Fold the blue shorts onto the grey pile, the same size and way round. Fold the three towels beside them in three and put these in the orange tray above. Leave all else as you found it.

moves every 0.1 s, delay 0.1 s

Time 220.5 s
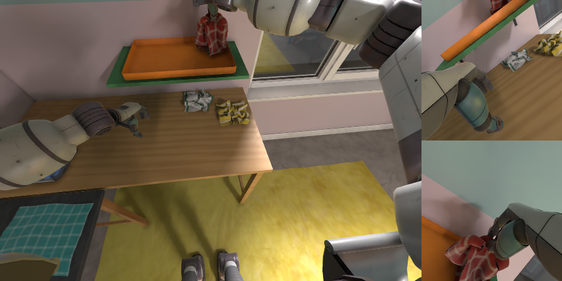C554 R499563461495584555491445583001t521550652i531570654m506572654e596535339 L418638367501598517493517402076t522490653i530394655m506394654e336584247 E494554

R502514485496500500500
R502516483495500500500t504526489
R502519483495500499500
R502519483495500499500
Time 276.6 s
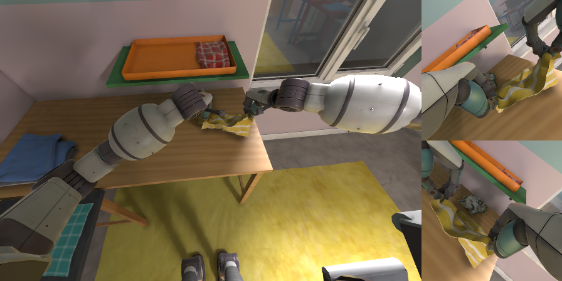C554 R541630378495599513467486593000t521553651i528570654m506567653e651557291 L490631373501599513486513402000t524445650i529425654m506429653e388618291 E494554

hold
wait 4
R498496498 L497496498
R496491496 L493491496
R492485494500501500500e499493504 L489484494
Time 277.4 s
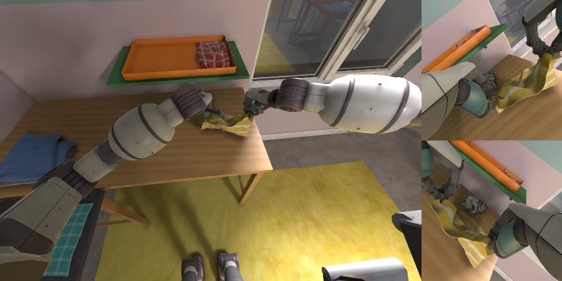C554 R541630378495599513467486593000t521553651i528570654m506567653e651557290 L490630373501599513486513402000t524445650i529425654m506429653e387617291 E494554

R490482492499501499500 L486481492
R487478490499501499500 L483477490499499500500
R486475489 L481474490
R486473489499501500500 L480472489499499500500e484485499
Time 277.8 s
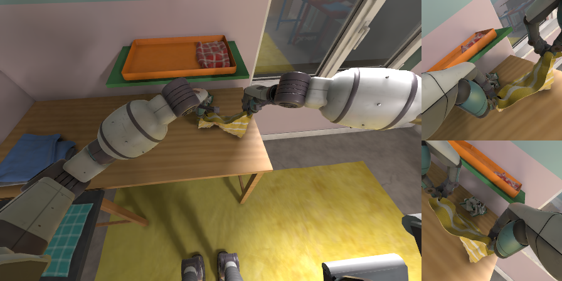C554 R537623375496599512467487594000t521553651i528570654m506567653e650554292 L485623370501599513486513402000t523445650i529425654m506429653e383615290 E494554

R485472489 L480472489
R485472490499501499500 L480471489499499500500
R484474490498501499500 L480473489
R484473491 L480472490498499500500
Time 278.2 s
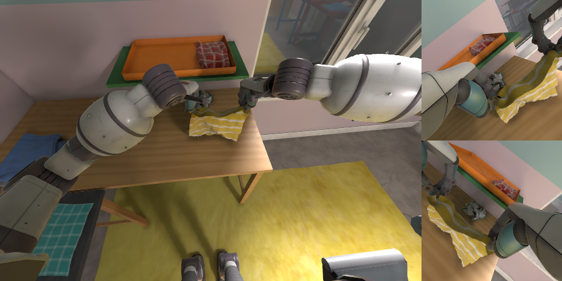C554 R531612371496599512469488594000t521553651i528570654m506567653e648551296 L477612366501599512487512402000t523445650i529425654m506429653e377610290 E494554

R484472491499501500500e492488513 L481471490
R484472491 L481471490
R484472491499501499500 L480472490499499500500
R483472490499501499500 L480472490
